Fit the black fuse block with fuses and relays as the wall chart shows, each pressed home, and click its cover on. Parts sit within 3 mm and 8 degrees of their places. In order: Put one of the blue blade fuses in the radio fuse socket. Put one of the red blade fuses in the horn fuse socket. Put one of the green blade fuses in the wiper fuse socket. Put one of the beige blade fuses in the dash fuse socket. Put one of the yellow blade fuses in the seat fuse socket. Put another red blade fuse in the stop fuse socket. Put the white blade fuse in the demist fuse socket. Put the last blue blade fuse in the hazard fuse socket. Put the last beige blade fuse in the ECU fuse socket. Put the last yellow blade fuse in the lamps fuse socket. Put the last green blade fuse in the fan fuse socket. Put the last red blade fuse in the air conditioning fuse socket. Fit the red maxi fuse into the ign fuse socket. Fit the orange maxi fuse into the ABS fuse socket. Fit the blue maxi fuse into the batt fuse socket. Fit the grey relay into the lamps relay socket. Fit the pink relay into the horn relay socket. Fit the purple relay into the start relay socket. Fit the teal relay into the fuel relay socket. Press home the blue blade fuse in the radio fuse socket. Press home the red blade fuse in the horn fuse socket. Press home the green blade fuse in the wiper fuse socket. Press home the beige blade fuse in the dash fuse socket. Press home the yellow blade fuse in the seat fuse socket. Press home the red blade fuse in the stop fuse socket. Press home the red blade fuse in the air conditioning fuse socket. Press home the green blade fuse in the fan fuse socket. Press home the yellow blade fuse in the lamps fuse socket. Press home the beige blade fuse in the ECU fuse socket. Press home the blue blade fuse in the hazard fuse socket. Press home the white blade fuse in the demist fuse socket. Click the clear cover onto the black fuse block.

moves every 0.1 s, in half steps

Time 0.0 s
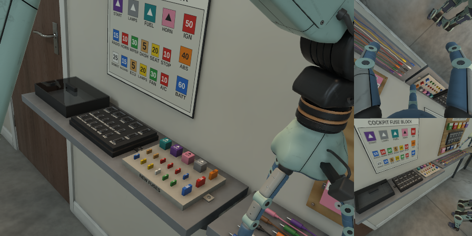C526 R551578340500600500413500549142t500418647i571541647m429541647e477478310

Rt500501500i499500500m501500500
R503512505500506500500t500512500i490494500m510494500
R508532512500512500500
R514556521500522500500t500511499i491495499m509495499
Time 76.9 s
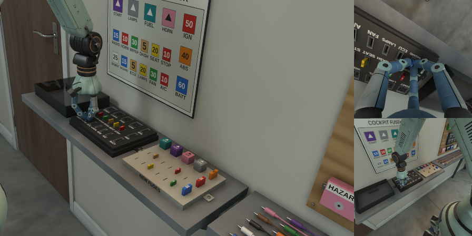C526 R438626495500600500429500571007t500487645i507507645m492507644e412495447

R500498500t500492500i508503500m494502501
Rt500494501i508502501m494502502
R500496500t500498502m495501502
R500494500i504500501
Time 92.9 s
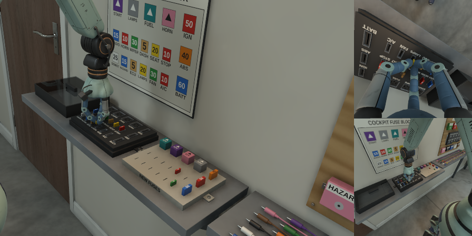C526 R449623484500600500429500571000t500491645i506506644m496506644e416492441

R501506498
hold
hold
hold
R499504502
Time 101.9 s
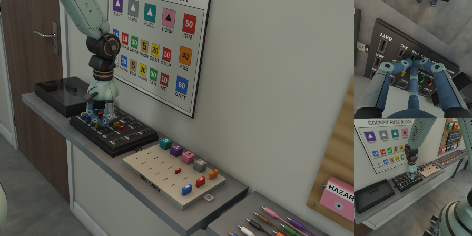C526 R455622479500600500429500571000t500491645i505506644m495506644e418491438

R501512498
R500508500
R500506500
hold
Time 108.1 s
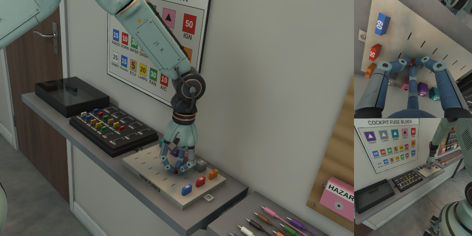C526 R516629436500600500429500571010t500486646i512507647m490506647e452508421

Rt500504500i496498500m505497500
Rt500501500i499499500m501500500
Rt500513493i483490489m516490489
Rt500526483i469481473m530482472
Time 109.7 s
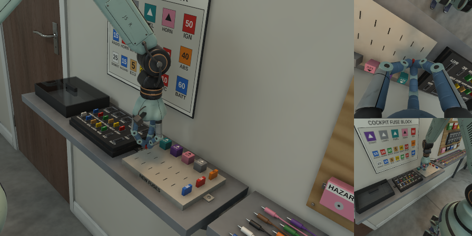C526 R490621453501600500429501571000t500490645i505505644m496505644e436496427

R414494559
R414496559
R415496558
R418498555
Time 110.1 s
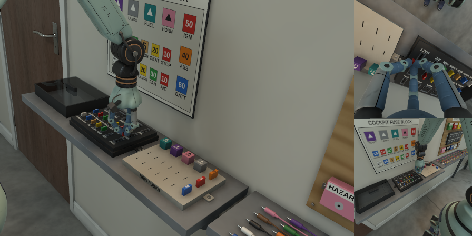C526 R472620466501600500429501571000t500490645i505505644m496505644e426492431

R424500550
R443502539
R459506529
R479510514
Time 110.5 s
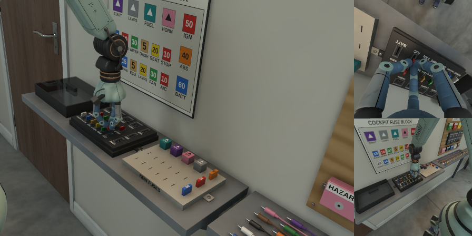C526 R460621473500600500429500571000t500490645i505505644m496505644e420490435

R495514503
R502514501
R500512500
R500508500
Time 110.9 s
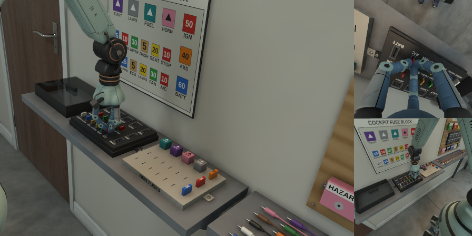C526 R460623473500600500429500571000t500490645i505505644m496505644e421492436

R501506498
hold
R500500500
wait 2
R502502501
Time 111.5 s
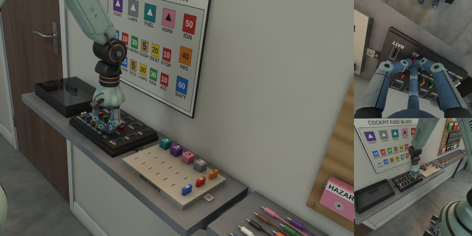C526 R460624473500600500429500571000t500490645i505505644m496505644e421492436

R500504503
R499504502
R500506500
R500512500
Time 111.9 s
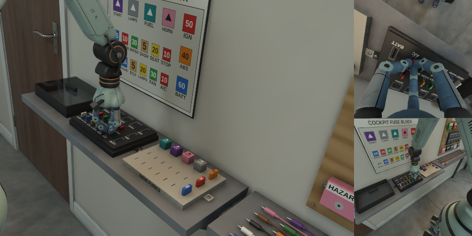C526 R460625474500600500429500571000t500490645i505505644m496505644e422493437

R500518500
R500520500
R498524499t500531477i466478463
hold
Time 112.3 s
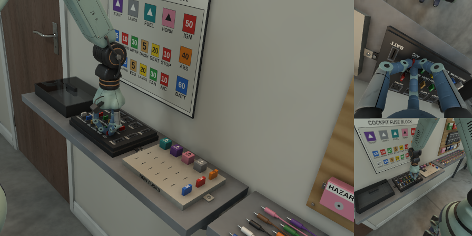C526 R460626474501600500429500571000t500491644i505505644m496505644e423493438

R498520499
hold
Rm534478462
Rt500524484i472482475m528482474
R498512499t500509495i489493493m511493493
R500504500t500499500i501500500m499500500
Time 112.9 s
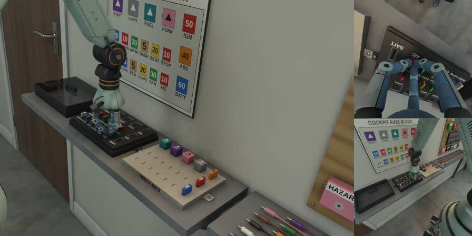C526 R460626474500600500429500571001t500489645i506505644m495505644e422493438

R500502500t500497500i502502500m498502500
R500500500t500496500i504502500m496502500
R500498500t500494500i506503501m492503501
Rt500493501i507502502m492503502
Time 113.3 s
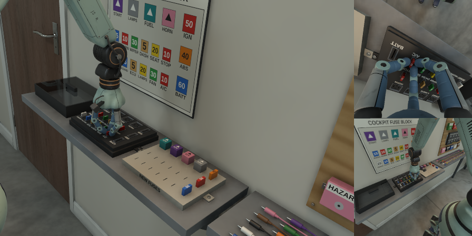C526 R460626474500600500429500571012t500484645i510508645m490508645e422493438

R500498500t500496501i506502502m493502502
R498496499t500499501i504501501
R498492499i503501501
R500488500
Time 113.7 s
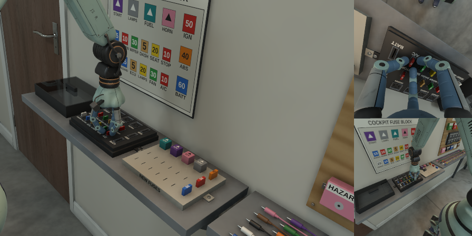C526 R460625474500600500429500571021t500481646i516509646m485509646e422493437

R500482500m499500500
R500478500t500497500i503502500m496502500
R500482500
R504490498
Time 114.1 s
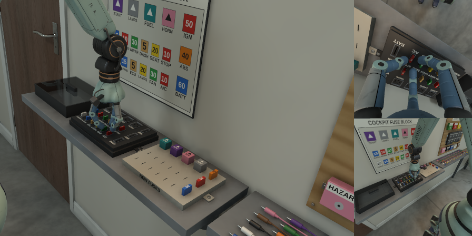C526 R460621474500600500429500571026t500479646i518511646m482511646e420491435

R521494486
R541494471
R562496455
R576496446
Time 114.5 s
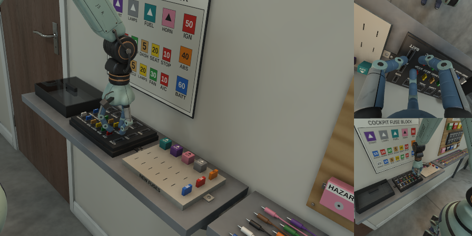C526 R470620466500600500429500571028t500478646i519511646m481511646e423491433

R585496442
R582496442
R582496442
R582496442
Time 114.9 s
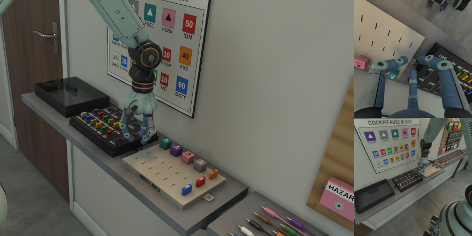C526 R489619454500600500429499571028t500478646i519511646m481511646e432494428

R585496442
R582498442
R583500441
R583500441
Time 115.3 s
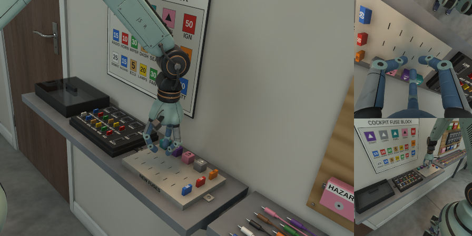C526 R506618441500600500429499571028t500478646i519511646m481511646e441498423

R582502442
R582502442
R579504446
R573504451
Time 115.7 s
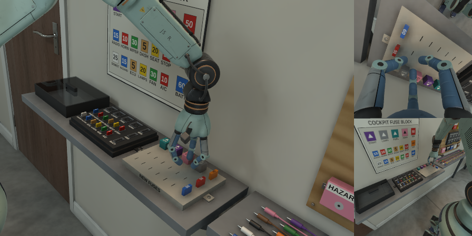C526 R524619429500600500429500571028t500478646i519511646m481511646e451506417

R557506461
R538506472
R518510487
R505514497
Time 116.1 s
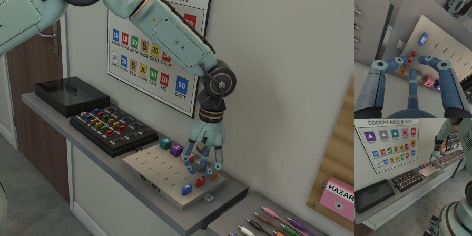C526 R531621424500600500429500571028t500478646i519511646m481511646e457512414

R502514501
R500510500
R500506500
hold
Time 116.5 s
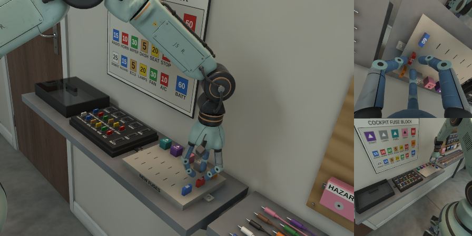C526 R531623424500600500429500571028t500478646i519511646m481511646e458513414

hold
hold
R500512500
R500522500
R500524500
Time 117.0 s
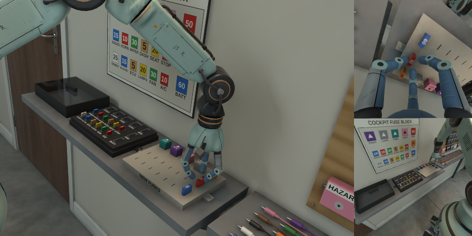C526 R531625424500600500429500571028t500478646i519511646m481511646e459514414

R500518500t500504500i496497500m504498500
R498510499
R498506499t500504500m504498500
R500504500t500504500i496497500m504498500
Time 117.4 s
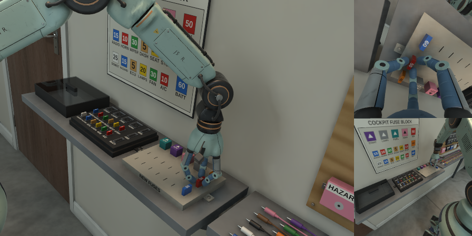C526 R531628424500600500429500571020t500482646i515509647m484509646e459515415

Rt500504500i496498500m504498500
Rt500504500i496498500m504498500
Rt500500501i495497500m504497500
Rt500499500i500499500m504497500
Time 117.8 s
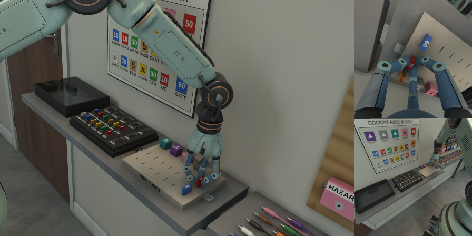C526 R531628424500600500429500571013t500485647i512507647m488508647e460515415

Rm505497500
R500500500i501500499m505496499
R500498500m505496499
R500492500m505496500
